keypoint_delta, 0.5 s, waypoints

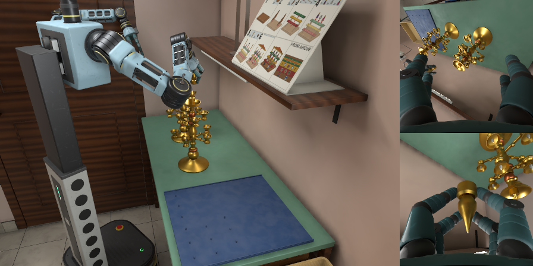R -25 380 1343, 28 84 46, -85 0 52, 22, tips 19 -18 130, 19 20 131, -19 7 127, -19 -7 127. L -349 296 1598, 41 81 -43, -8 50 87, 112, tips 19 66 131, 19 -66 131, -19 -66 131, -19 66 131. Base. Camera 782, 0 45 89, 100 1 0

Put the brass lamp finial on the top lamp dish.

R459495624445508522464508488t500510497i500484495m500498498r500503499 L500500500499500501499500501 B500500500
